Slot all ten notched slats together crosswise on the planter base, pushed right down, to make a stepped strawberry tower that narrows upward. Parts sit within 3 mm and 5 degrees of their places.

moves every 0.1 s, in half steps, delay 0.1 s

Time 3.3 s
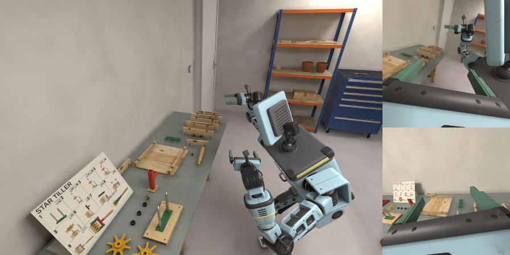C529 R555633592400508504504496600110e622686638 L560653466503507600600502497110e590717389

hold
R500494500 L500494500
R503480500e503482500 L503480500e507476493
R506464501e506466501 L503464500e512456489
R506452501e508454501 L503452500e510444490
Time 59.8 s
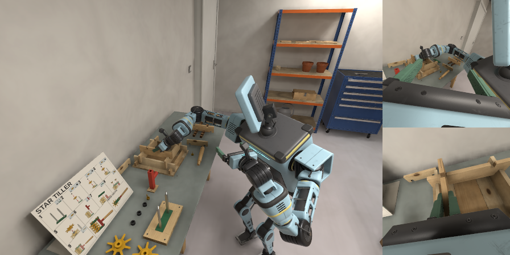C529 R432703539427563526533499594012e505661593 L539631445466507594594503534110e600691383

R500512500
hold
hold
hold
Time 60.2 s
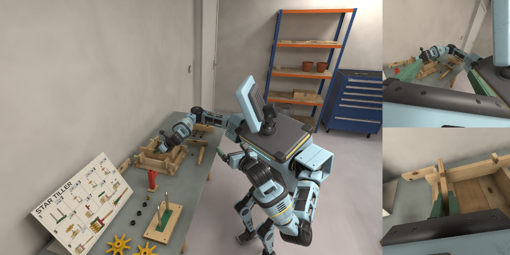C529 R432704539427563526533500594012e505662593 L539631445466507594594503534110e600691383

R500506500500500500527
hold
hold
hold
hold
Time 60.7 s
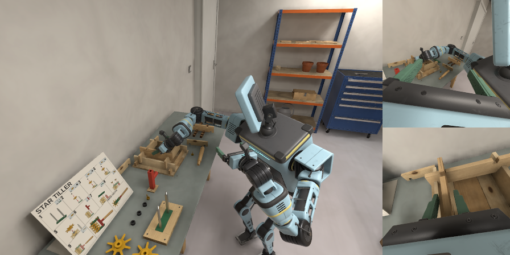C529 R432705539427563526533500594039e505662593 L539631445466507594594503534110e600691383

hold
R500490500
R500470500
R501442502e504488505
R504416505
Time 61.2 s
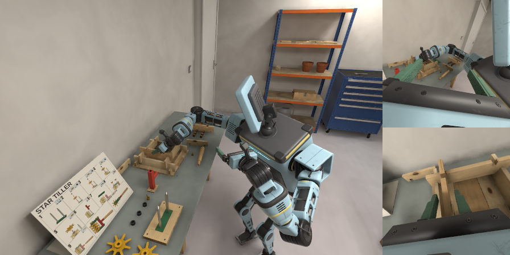C529 R432700539427563525533500595039e505660594 L539631445466507594594503534110e600691383

R516418526
R537440555
R552470579
R559492588499500498500
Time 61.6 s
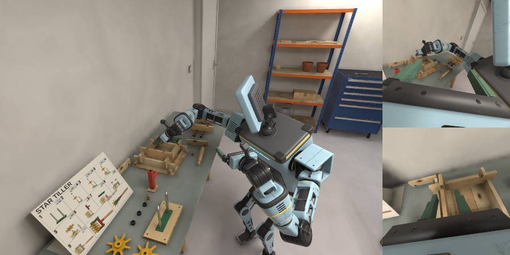C529 R438685547427563525533500595039e512657604 L539631445466507594594503534110e600691383

R560508590
R559514588
R559516588
R560516590
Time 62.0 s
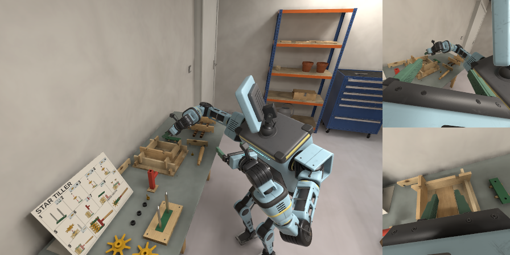C529 R451687566427564525532501595039e527665622 L539631445466507594594503534110e600691383

R560518590
R559516588e595548560
R559516588500500497500e599544549
R559516588e608546543
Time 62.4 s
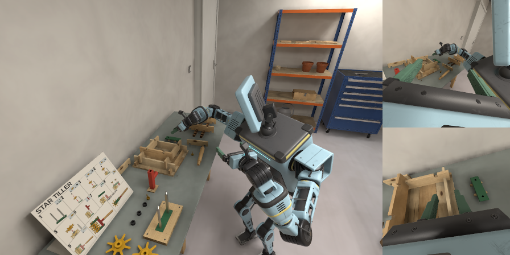C529 R466691588428565524532500595039e548676636 L539631445466507594594503534110e601691383

R559516588e612550533
R559514588500500500500e617550522
R559516588e620544512
R559516588
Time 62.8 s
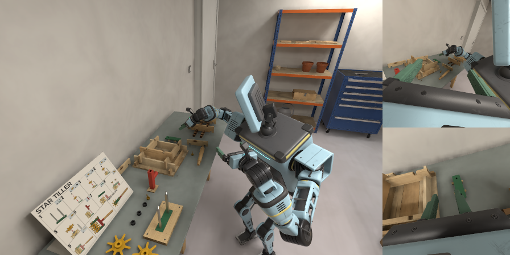C529 R478694605428565524532501595039e573686641 L539631445466507594594503534110e600691383

R560514590499500498500
R560516590
R559516588
R560516587502500499500e593520472
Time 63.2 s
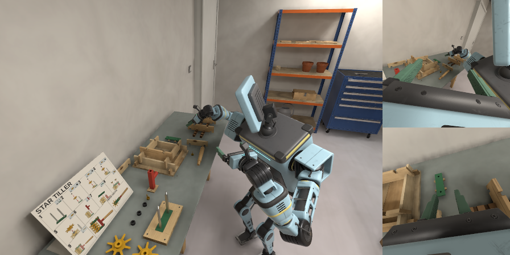C529 R491698624428566523531501595039e597695637 L539631445466507594594503534110e600691383

R560516587e587514470
R559518588
R558526587499498498500
R555534583
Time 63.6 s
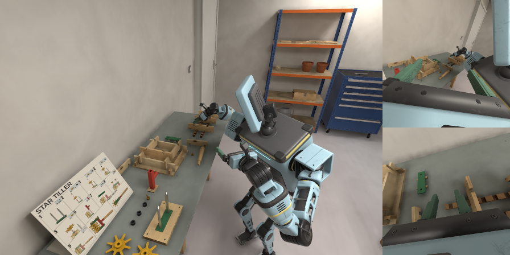C529 R504702643428566523531501595039e614699630 L539631445466507594594503534110e600691383

R545538566
R529540541
R513530518
R502514506
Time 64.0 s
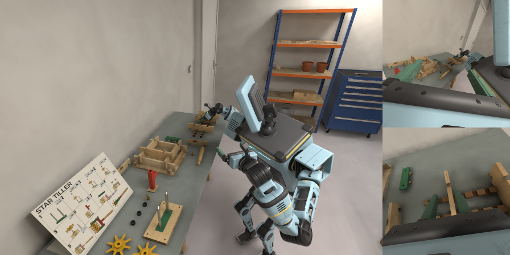C529 R513710655428566522530501595039e621702625 L539631445466507594594503534110e600691383

hold
R500500500
hold
R502506499
R500518500
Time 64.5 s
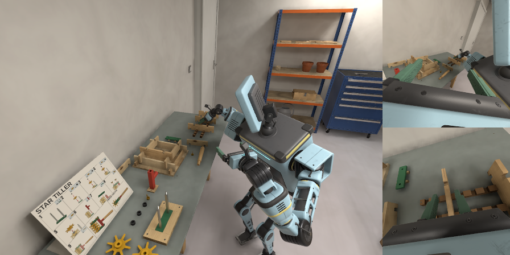C529 R513711656428566522530501595039e621703625 L539631445466507594594503534110e600691383

R501530502
R501542502502502499500
R501542502
R500534500
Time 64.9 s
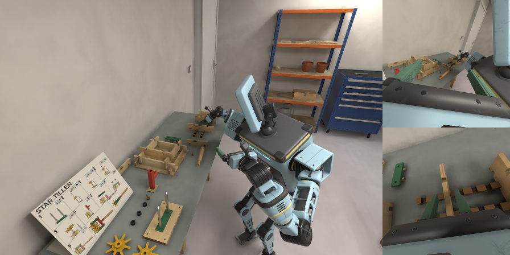C529 R513719656429567523531500595039e622706622 L539631445466507594594503534110e600691383

R500522500
hold
hold
R502500499500500500460
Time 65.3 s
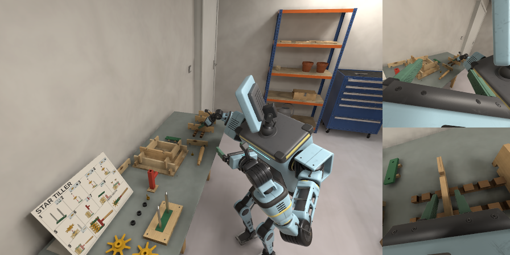C529 R513722656429566523531500595039e622708621 L539631445466507594594503534110e600691383

hold
R500500500
hold
hold
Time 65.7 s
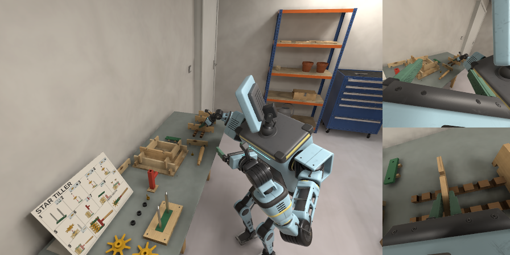C529 R513722656429566523531500595013e622708621 L539631445466507594594503534110e600691383

hold
R500496500
R500480500
R498458497
R484432482
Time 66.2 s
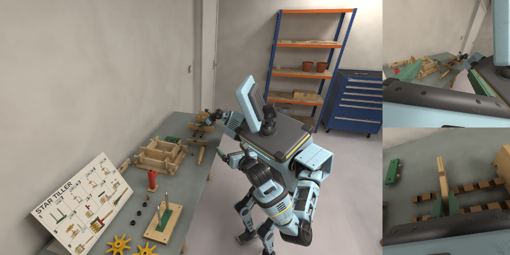C529 R513718656429566523531500595012e622706623 L539631445466507594594503534110e600691383

R469418463
R458422449
R450434440
R442444433
